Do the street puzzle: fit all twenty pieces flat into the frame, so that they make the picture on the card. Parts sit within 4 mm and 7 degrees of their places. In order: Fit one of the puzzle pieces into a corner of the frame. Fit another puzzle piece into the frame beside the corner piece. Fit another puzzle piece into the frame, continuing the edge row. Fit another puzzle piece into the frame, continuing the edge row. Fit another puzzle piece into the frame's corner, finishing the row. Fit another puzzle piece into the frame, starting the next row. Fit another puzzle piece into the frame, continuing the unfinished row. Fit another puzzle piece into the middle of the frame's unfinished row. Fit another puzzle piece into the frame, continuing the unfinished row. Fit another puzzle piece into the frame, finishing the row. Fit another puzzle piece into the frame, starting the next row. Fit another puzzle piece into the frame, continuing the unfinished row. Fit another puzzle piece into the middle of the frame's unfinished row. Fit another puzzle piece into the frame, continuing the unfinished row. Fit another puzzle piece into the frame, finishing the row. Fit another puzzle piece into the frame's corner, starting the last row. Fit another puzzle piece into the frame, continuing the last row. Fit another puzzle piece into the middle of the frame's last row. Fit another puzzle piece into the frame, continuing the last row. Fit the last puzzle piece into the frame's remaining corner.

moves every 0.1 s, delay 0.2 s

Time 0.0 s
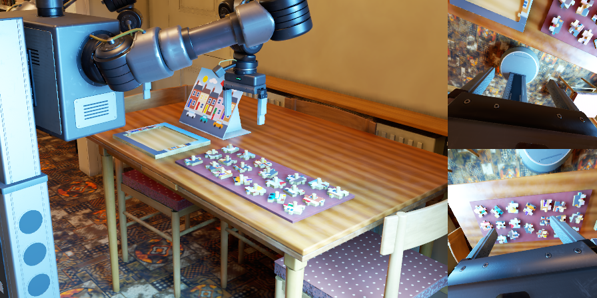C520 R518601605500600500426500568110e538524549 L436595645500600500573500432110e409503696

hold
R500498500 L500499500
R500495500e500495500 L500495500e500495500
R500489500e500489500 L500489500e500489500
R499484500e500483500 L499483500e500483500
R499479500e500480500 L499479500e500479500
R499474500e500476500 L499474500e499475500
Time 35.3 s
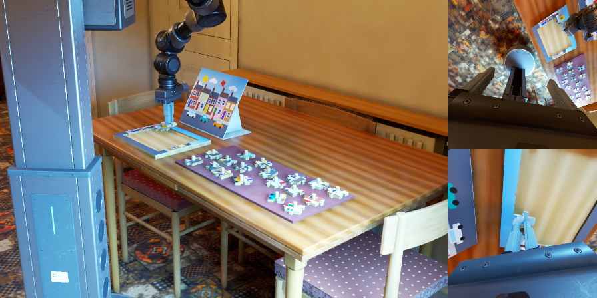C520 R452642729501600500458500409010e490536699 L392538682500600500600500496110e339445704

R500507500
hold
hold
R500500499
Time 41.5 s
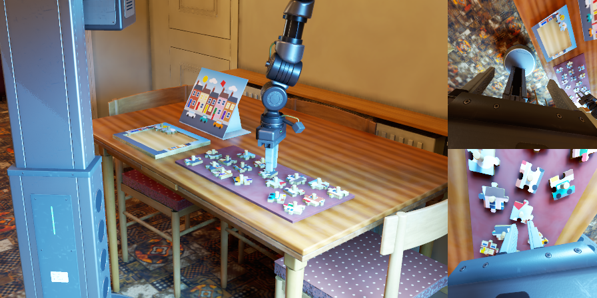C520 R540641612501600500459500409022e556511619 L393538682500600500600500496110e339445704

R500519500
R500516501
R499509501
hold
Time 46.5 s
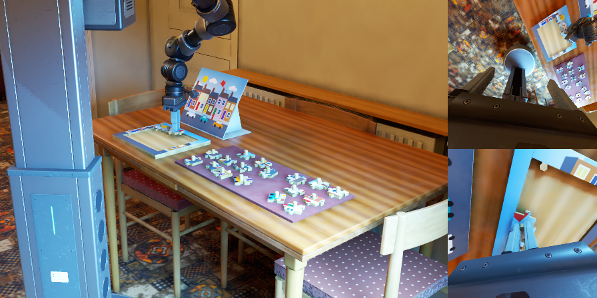C520 R459647721500600500471500404010e499542692 L392538682500600500600500496110e339445704

R500504500
hold
R500501500
hold
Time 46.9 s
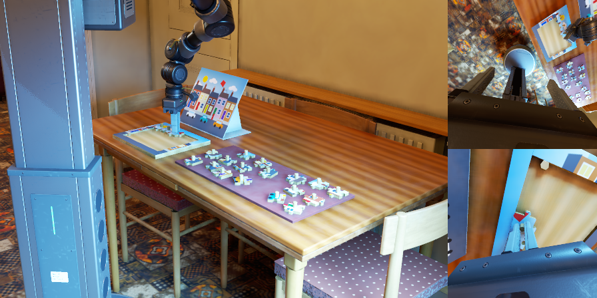C520 R459649721500600500471500404010e498543691 L392538682500600500600500496110e339445704

hold
R500501500500500500512
hold
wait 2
R500495500
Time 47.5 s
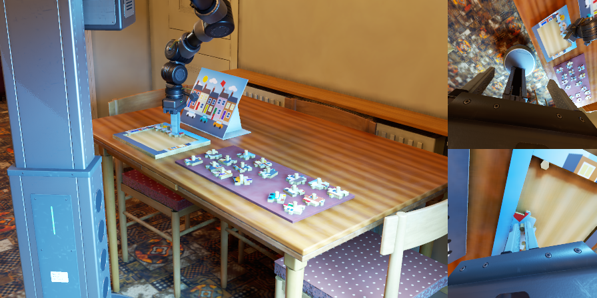C520 R459649721500600500470500404018e498543691 L392538682500600500600500496110e339445704

R500487499
R502481498
R505481495
R513485489e520488497
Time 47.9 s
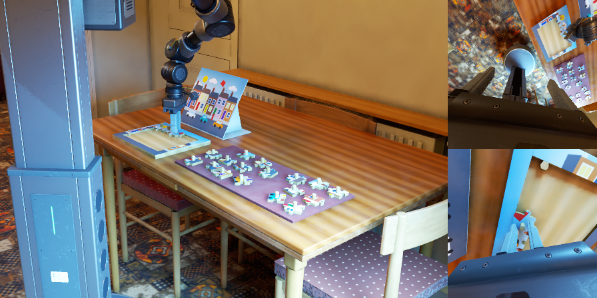C520 R459648721500600500470500404022e499542692 L392538682500600500600500496110e339445704

R521490482
R532494473
R540495467
R546496460
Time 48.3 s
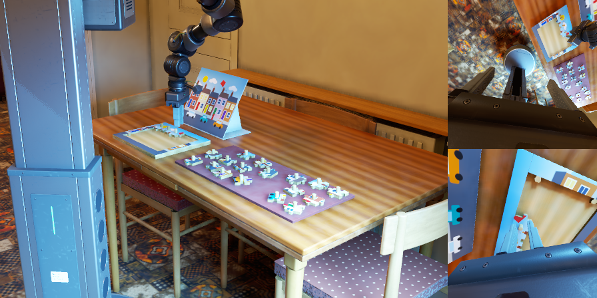C520 R464642717501600500471500404022e506538690 L392538682500600500600500496110e339445704

R549497458
R551498456
R551499457e543485459
R551500456e539484457
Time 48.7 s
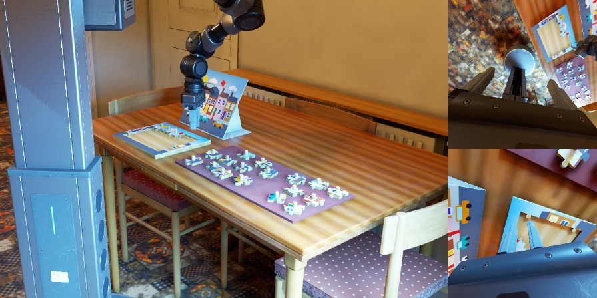C520 R480640703500600500470500404022e524535678 L392538682500600500600500496110e339445704

R551501457e536483456
R551502456e532484454
R549503457e528483456
R545503462
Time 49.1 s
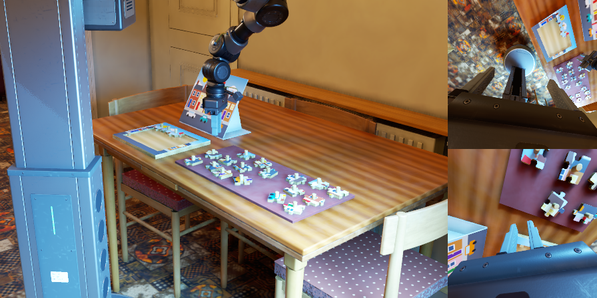C520 R500640686501600500470500404022e539529661 L392537682500600500600500496110e339445704

R537503468
R528503477
R518504485
R510508492
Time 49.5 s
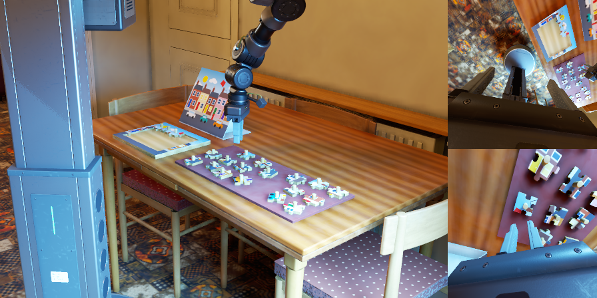C520 R517641671500600500471500404022e548523646 L393537682500600500600500496110e339445704

R504515496
R501519498
R500519500
R500513500
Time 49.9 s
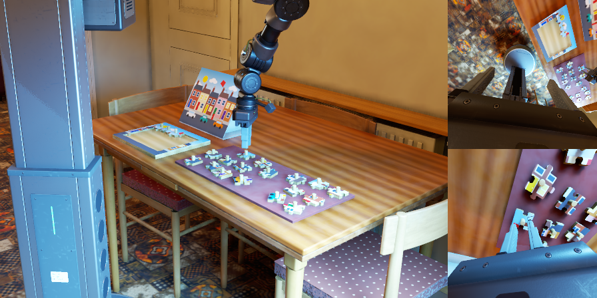C520 R522644667500600500471500404022e549523643 L392538682500600500600500496110e339445704

hold
R500501500
hold
hold
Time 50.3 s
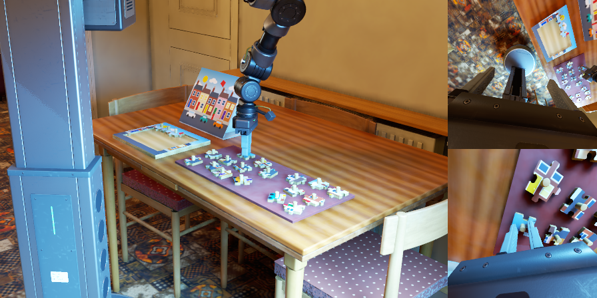C520 R522650667500600500470500404022e547527644 L392538682500600500600500496110e339445704

R500500499500500500478
hold
hold
hold
hold
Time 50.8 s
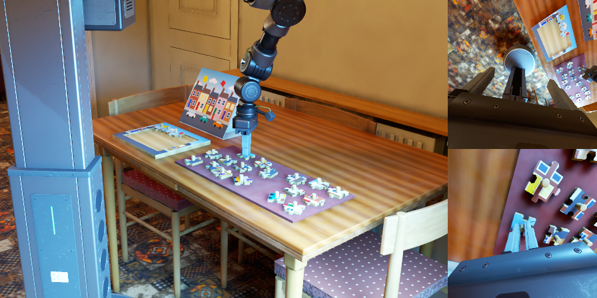C520 R522650666500600500470500404010e548527644 L392538682500600500600500496110e339445704

hold
R500495500
R500487501
R498481502
R493480505
R486484511
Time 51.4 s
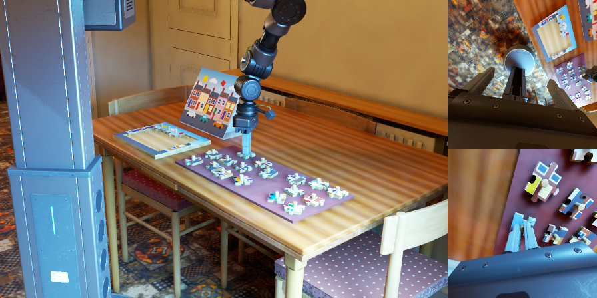C520 R523648666500600500471500404010e548526643 L392538682500600500600500496110e339445704

R477489519
R467493527e488507528
R458495534
R452496539
